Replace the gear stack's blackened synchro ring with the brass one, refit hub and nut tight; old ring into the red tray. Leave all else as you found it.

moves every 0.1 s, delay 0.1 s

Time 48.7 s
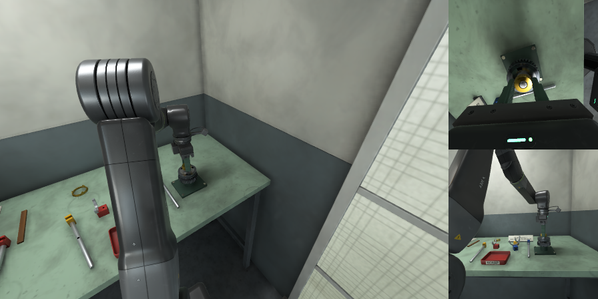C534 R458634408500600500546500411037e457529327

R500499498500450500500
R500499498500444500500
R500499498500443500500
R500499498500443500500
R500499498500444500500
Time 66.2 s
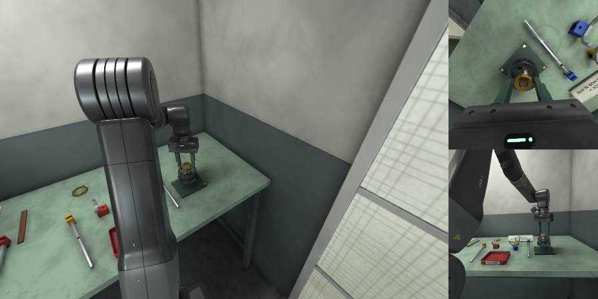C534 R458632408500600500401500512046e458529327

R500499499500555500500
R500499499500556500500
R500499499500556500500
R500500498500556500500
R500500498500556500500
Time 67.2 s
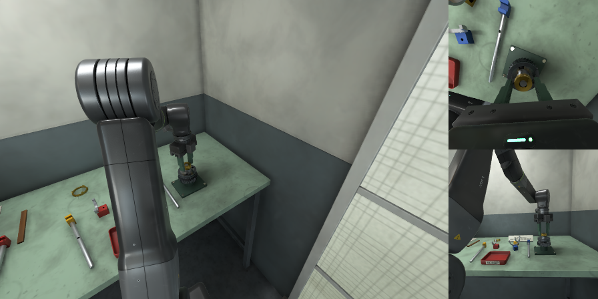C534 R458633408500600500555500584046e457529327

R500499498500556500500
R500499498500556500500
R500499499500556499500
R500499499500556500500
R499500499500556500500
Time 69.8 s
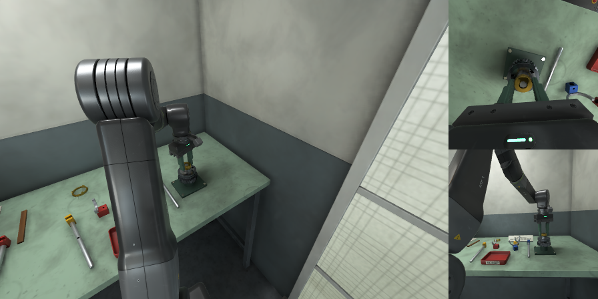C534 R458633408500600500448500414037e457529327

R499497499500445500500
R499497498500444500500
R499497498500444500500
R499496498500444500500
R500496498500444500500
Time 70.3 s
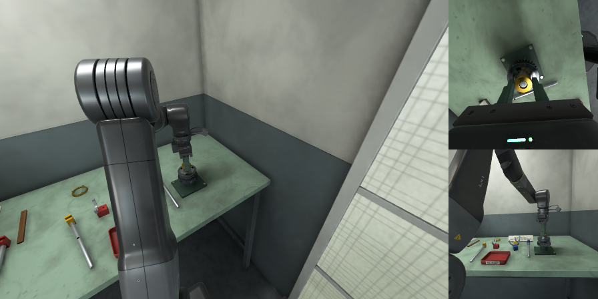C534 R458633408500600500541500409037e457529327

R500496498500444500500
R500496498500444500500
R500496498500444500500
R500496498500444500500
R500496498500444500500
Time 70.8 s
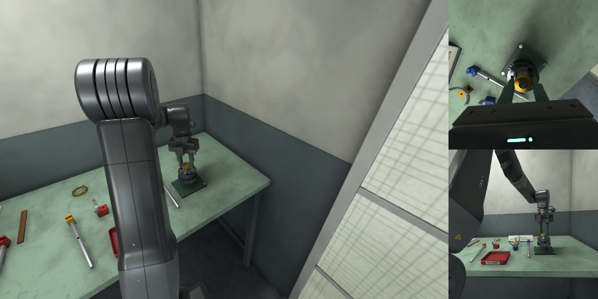C534 R458633408500600500599500488037e457529326

R500496498500444500500
R500496498500444500500
R500496498500444500500
R500496498500444500500
R500496498500444500500
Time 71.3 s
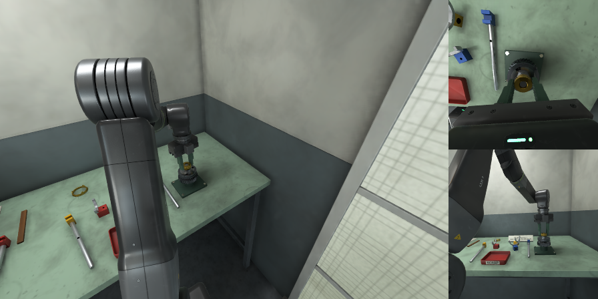C534 R458633408500600500561500579037e457529327

R500496498500444500500
R500496498500444500500
R500496498500444500500
R500496498500444500500
R500496499500444500500
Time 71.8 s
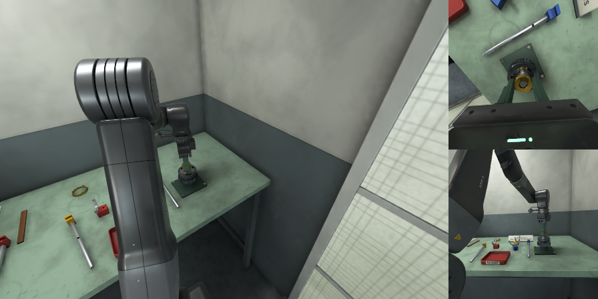C534 R458633408500600500464500593037e457529326

R500496499500444500500
R500496499500444500500
R500496499500444500500
R500496499500457500500
R500496499500478500500
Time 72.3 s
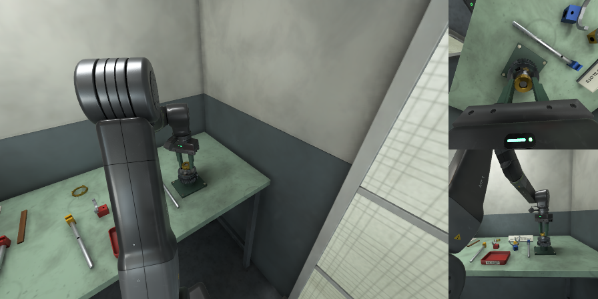C534 R458633408500600500402500518037e457529327

hold
hold
hold
R500496499500500500510
R500496499500500500509
hold
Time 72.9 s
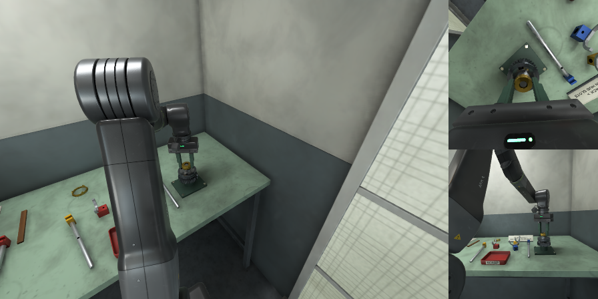C534 R458633408500600500400500498037e457529327

hold
R500501499500513500500
R500501499500534500500
R500500498500550500500
R500499498500555500500
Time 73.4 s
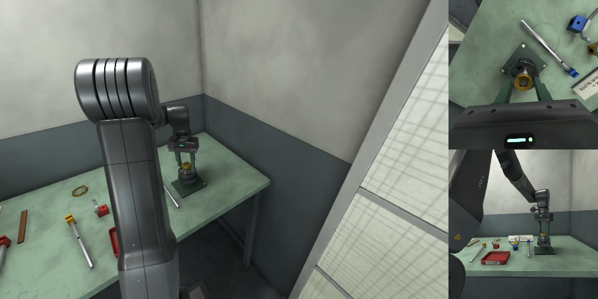C534 R458632408500600500402500521046e457529327

R500499498500556500500
R500500499500556500500
R500500499500556500500
R500499499500556500500
R500499499500556500500
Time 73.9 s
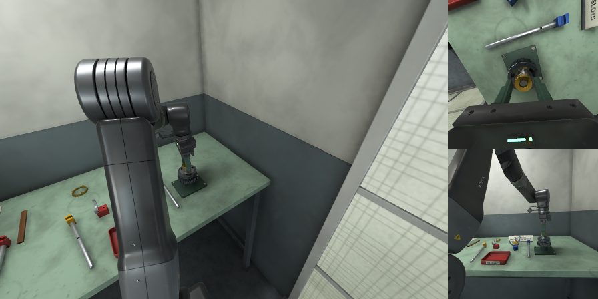C534 R458632408500600500467500594046e457529327

R500499499500556500500
R500500498500556500500
R500500498500556499500
R500499499500556499500
R499499499500555500500
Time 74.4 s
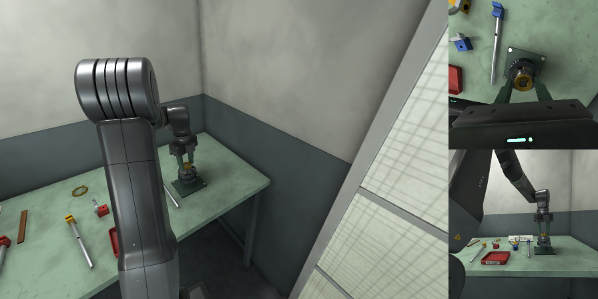C534 R458633408500600500564500577046e457529327

R500499499500555500500
R500499498500556500500
R500500499500556500500
R500500499500556500500
R500500499500556500500
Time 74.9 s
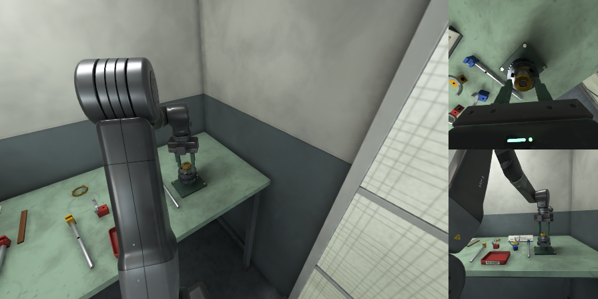C534 R458633408500600500599500486046e457529327

R500499499501556500500
R500499499501556500500
R500499498500556500500
R500499498500556500500
R500499499500556500500
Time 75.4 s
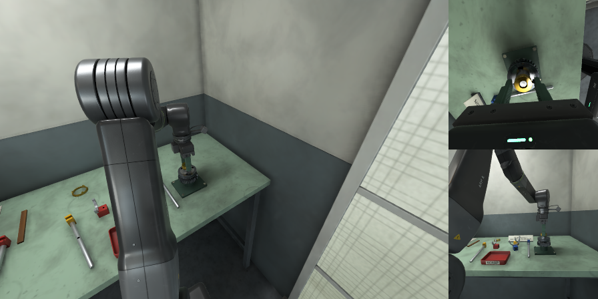C534 R458633408500600500539500408046e457529327

R500499499500556500500
R500500499500556500500
R500500499500543500500
R500499499500521500500
hold
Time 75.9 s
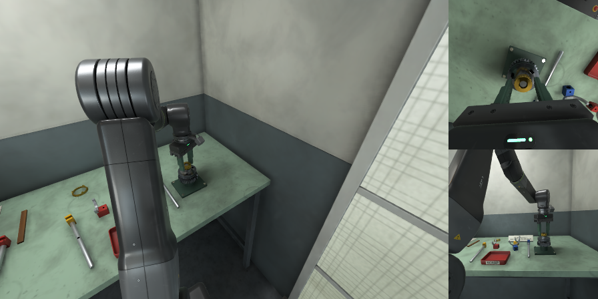C534 R458633408500600500447500415046e457529327

R500499498
R500499498501500500460
R500499499501500500460
R500499499500500500460
R500500499500500500462
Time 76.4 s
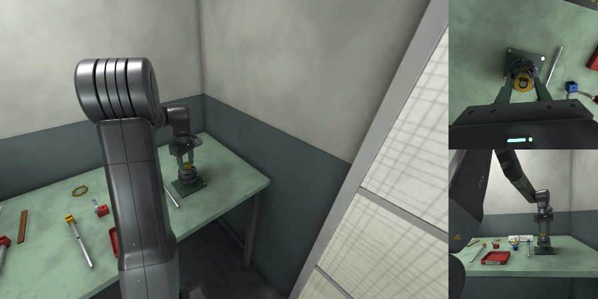C534 R458633408500600500443500418038e457529327

hold
hold
R500499499500488500500
R500499499500466500500
R499498499500450500500
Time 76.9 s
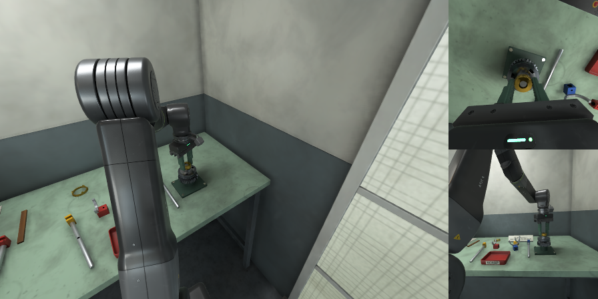C534 R458633408500600500454500411037e457529327

R499498498500445500500
R499497498500444500500
R500497498500444500500
R500497498500444500500
R500496498500444500500
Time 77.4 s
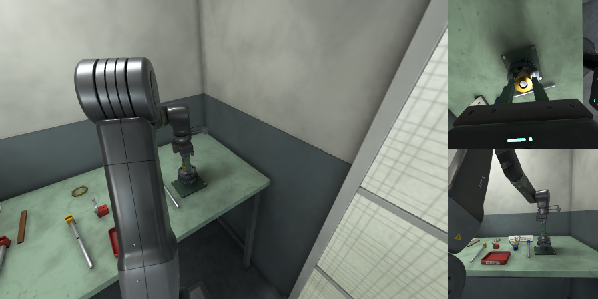C534 R458633408500600500550500414037e457529327

R500496498500444500500
R500496498500444500500
R500496498500444500500
R500496498500444500500
R500496498500444500500
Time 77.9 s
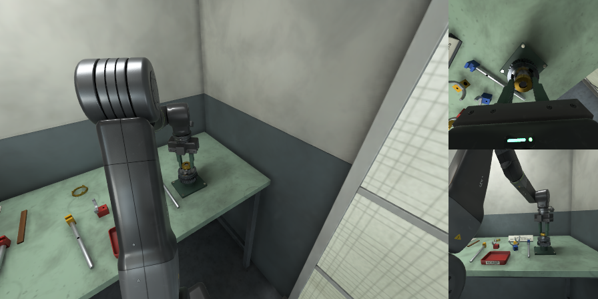C534 R458633408500600500600500498037e458529326

R500496498500444500500
R500496498500444500500
R500496498500444500500
R500496498500444500500
R500496498500444500500
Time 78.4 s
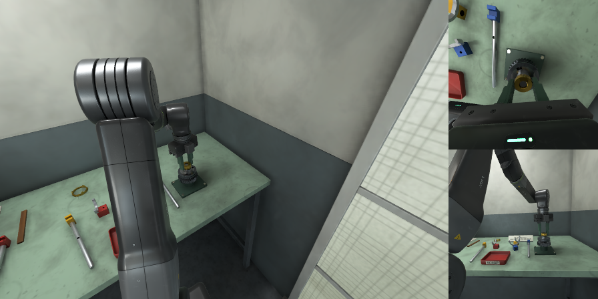C534 R458633408500600500553500585037e457529326

R500496498500444500500
R500496498500444500500
R500496498500444500500
R500496498500444500500
R500496499500444500500
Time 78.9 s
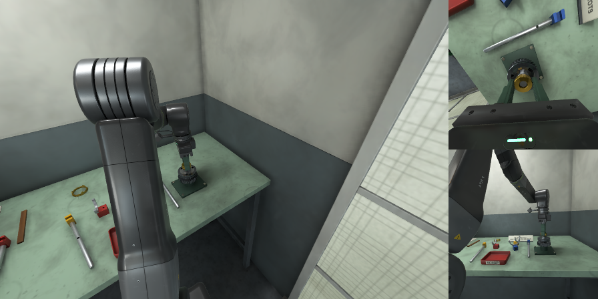C534 R458633408500600500455500589037e457529326

R500496499500444500500
R500496499500444500500
R500496499500444500500
R500499498500456500500
R500500499500478500500
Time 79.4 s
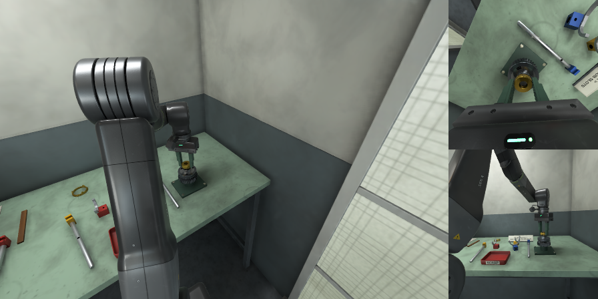C534 R458632408500600500400500510037e457529326

hold
hold
hold
R500487498
R503477497500501500500
R516475489500508500500
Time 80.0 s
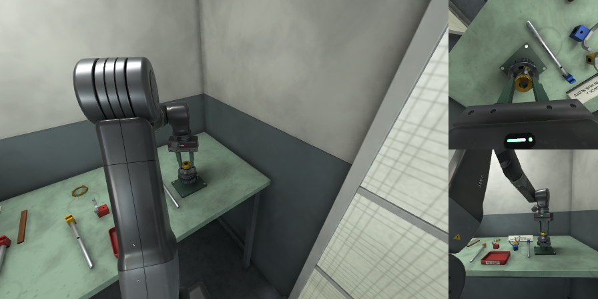C534 R458630408500600500400500499037e458528326

R531482480500516500500
R542491473500519500500
R544501472500520500500
R540517475500520500500
R534531478500520499500
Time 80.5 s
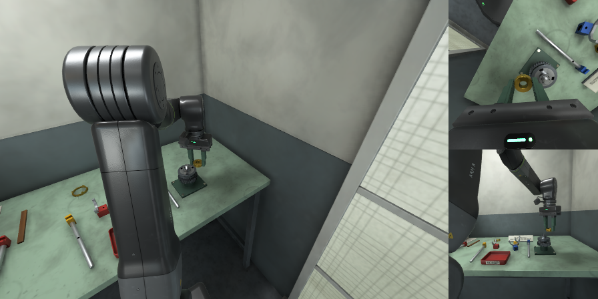C534 R474623398500600500403499525037e464523316

R525543484499519499500
R516549490500519500500
R508551494500520500500
R503547496500518499500
R501535498500511499500
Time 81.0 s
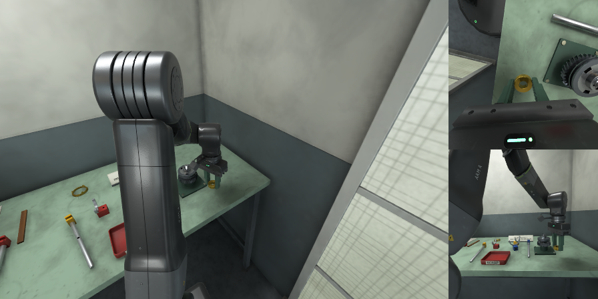C534 R486646391499600500419500558037e468527323

R500522499
R500513498
R499508498
R499504499
hold
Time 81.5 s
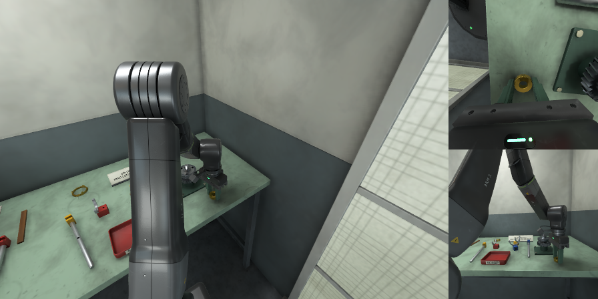C534 R486659390500600500425500566037e468531331

hold
R500500499500500500515
hold
hold
hold
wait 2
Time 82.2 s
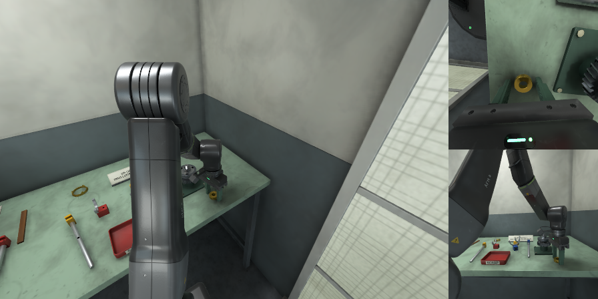C534 R486659391500600500424500566052e468531332

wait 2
R499492499
R499482499500502500540
R499466500500508500540
R498454501500515500540
R494447502500519500534
R489447505500520500500
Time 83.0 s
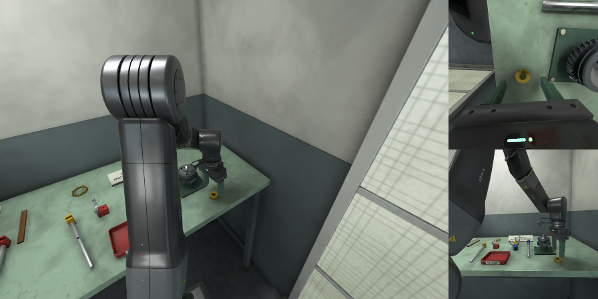C534 R486646391500600500433500574084e468527323

R480453511500520500500
R471463517500520500500
R462479522500520500500
R456493526500519500500
R454504526500519500500
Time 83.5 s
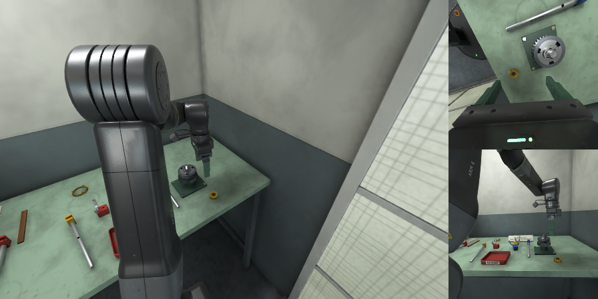C534 R474625398500600500464500593096e464524317

R459512524500518500500
R475523514500512500500
R491531505
R500528499
R501521498501500501500
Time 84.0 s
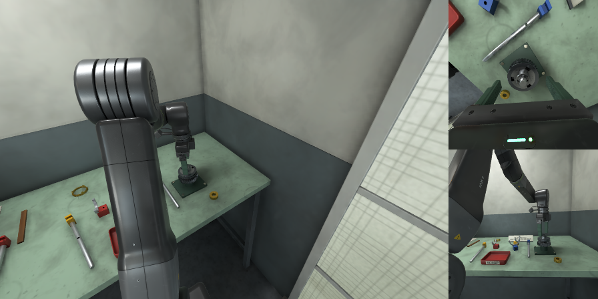C534 R458634408501600499488501599096e457529328

R501513498
R500506499
R500502499
hold
hold
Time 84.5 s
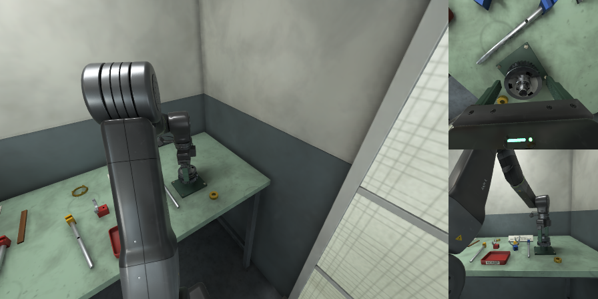C534 R458641408500600500488500599096e457531330

R500499498500500500460
R500499498500500500460
R500499499500500500460
R500499499500500500460
R500499499500500500460
R500499499500500500490
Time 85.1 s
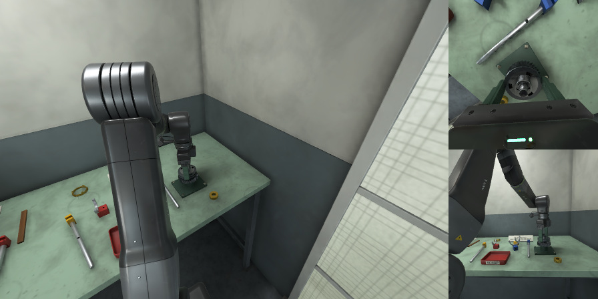C534 R458641408500600500488500599077e457531331

R500499499500500500490
R500499499500500500490
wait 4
R500487499
R500474499
R500457499
R500448502501501500500
R500457516501508500500
R501474532500515500500
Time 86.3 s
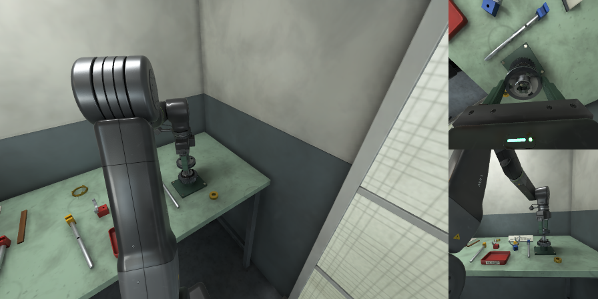C534 R458626408500600500489500599077e458528324

R501489544499518500500
R501497548500519500500
R501507547501519500500
R501517543501519500500
R501529534501519500500
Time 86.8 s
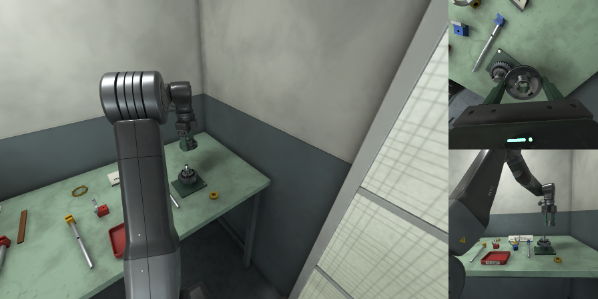C534 R459620430500600500520500598077e457538341

R500538525501519500500
R500544515500519500500
R500547509500519500500
R500547504500519500500
R500543501501517500500
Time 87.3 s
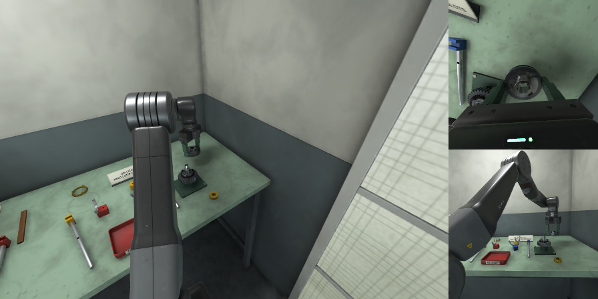C535 R457639444500600499553501585077e453548357

R499531499501511500500
R499519498
R499511499
R500507499
R500503499
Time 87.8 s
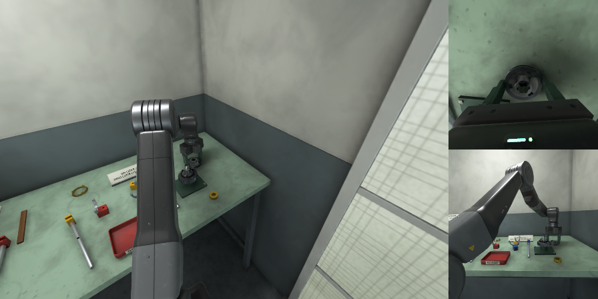C535 R457655445500600500567500574077e452554362

hold
R500499498
hold
R500500498500500500515
hold
hold
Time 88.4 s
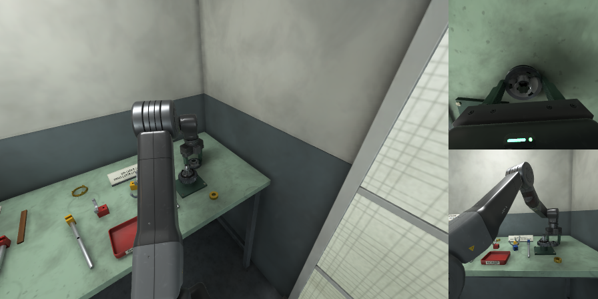C534 R459659444500600500566500575077e455558361

R500500499
hold
hold
R499491499
R499482499500500500487
R500468498
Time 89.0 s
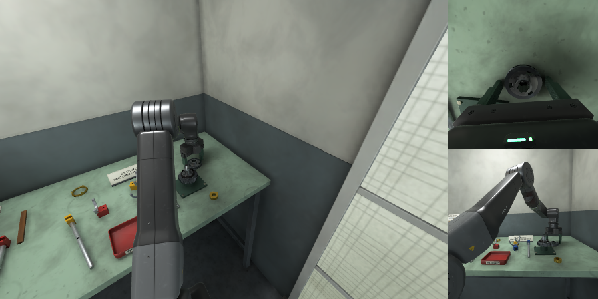C534 R459657444500600500566500575092e455558361

R500457496
R500450494
R499450490
R499453482
R499459473
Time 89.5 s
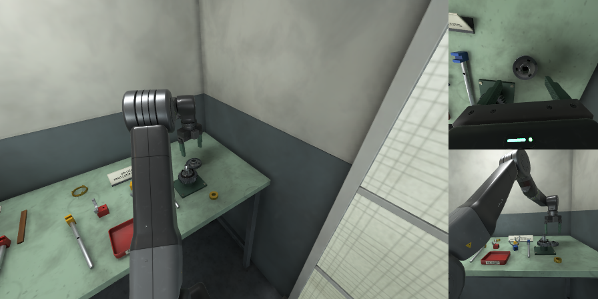C534 R459634441500600500566500575081e456549354

R499473461
R499488453
R499497449
R499503450
R498516457
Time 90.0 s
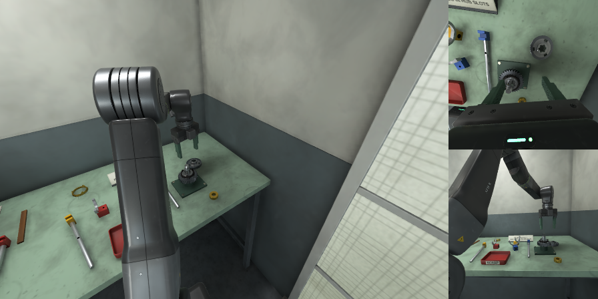C534 R458625419500600500566500575079e457534335

R499528466
R500536481
R500536493
R500525499
R500511499
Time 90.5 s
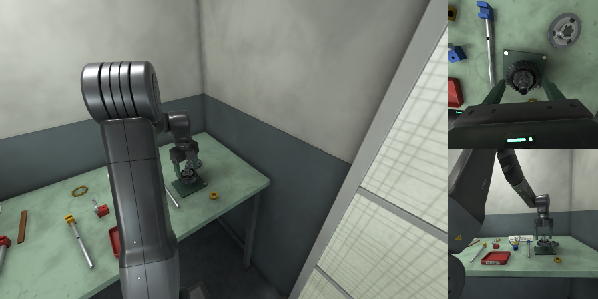C534 R458641408500600500566500575079e457531330

hold
hold
R500499500500500500460
R500499500500500499460
R500499499500500500460
